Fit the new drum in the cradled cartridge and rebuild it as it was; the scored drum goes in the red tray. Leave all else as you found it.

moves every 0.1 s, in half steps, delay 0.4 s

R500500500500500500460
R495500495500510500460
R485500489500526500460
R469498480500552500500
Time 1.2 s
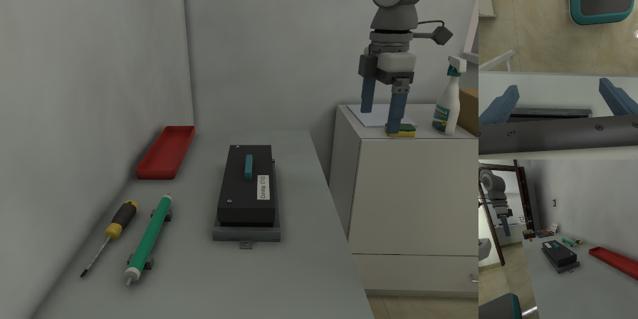C525 R565559409500600501505500400110e615448351

R453498469500578500460
R443500461500596500466
R440500457498604500500
R440500457498606500500
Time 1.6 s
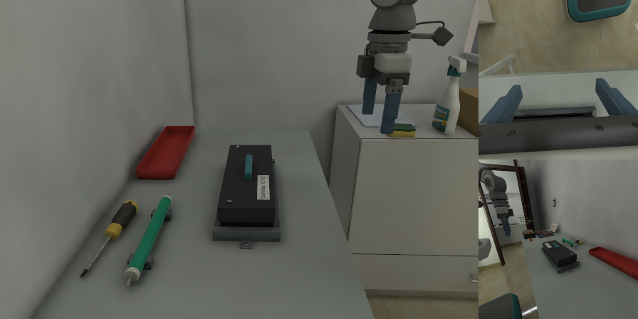C525 R563559408500600501493501400096e615448350

R440500457500606500500
R440500455500606500500
R440498457500604502500
R450500465498586502500
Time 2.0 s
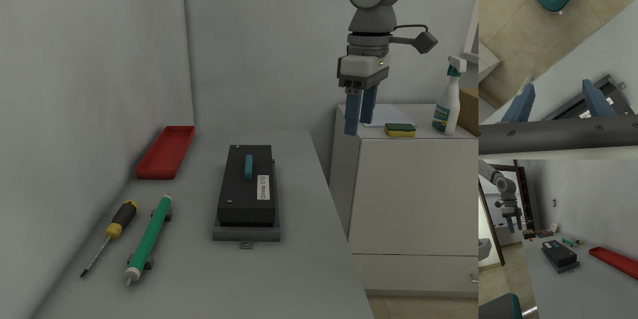C525 R551559400500600500431500428060e611449349

R465500477498562500500
R481500488498536500500
R493500493500516500500
R500500498
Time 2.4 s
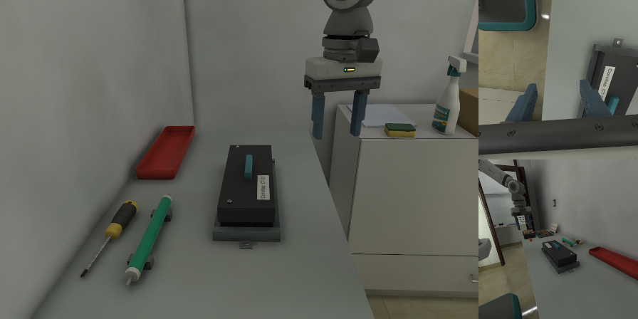C525 R538559391500600501400500493057e605450348

hold
hold
hold
hold
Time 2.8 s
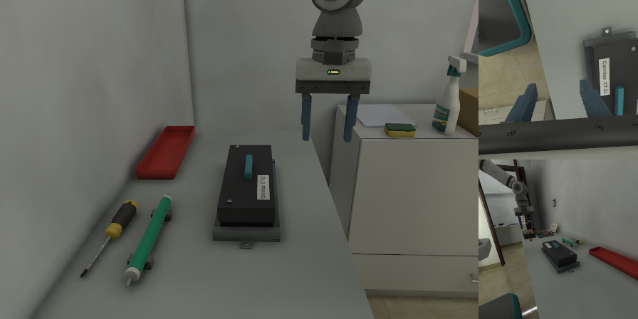C525 R535559388500600500401500516057e602451347

hold
R500500498 B500500499
B500500498
R500498498500498500500 B500500496
B500500494
R500500498 B500500492
B500500490
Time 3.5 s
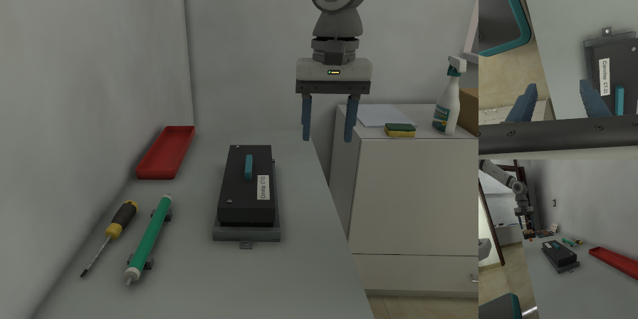C525 R535559388500600500401500516057e602451347

R499500496 B500500489
R499498496 B500499488
R496500493500498500500 B500499487
R494500491500496500500 B500499486
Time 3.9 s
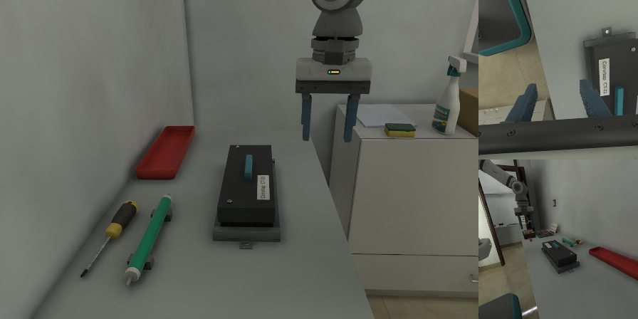C525 R535559388500600500401500516057e602451347

R494500489 B500499485
R494500489500498500500 B500499483
R493500487500496500500 B500499482
R491500487 B500498481
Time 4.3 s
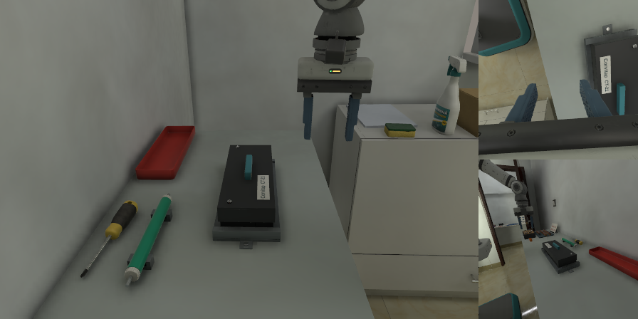C525 R535559389500600500401500517057e603451348

R493500485500496500500 B500498480
R492500483500496500500 B500498479
R490500482500494500500 B500498478
R490500482 B500498476
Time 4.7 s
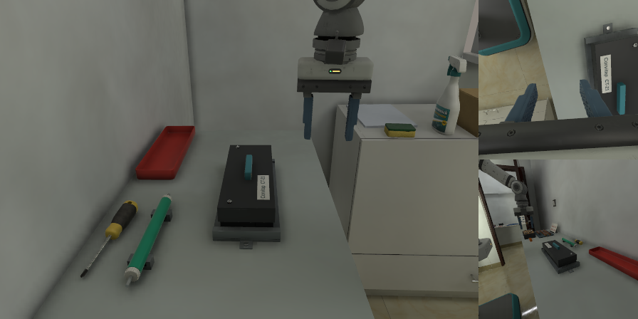C525 R536559390500600500401500517057e603451348

R490500482498494500500 B500497475
R490500480498494500500 B500497474
R487500478500494500500 B500497474
R487500476500494500500 B500497473
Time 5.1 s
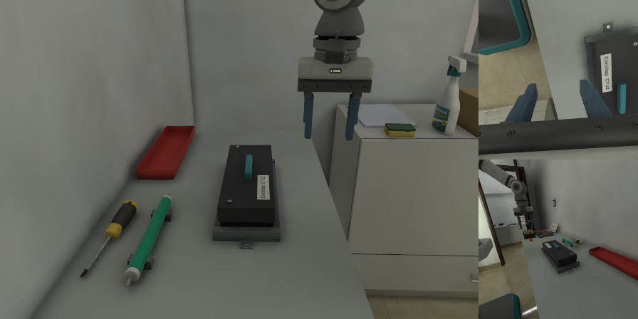C525 R536559390500600500401500517057e603451348

R487500474500494500500 B500496472
R487500474500494500500 B500496471
R487500474500494500500 B500496469
R484500473500492500500 B500495469
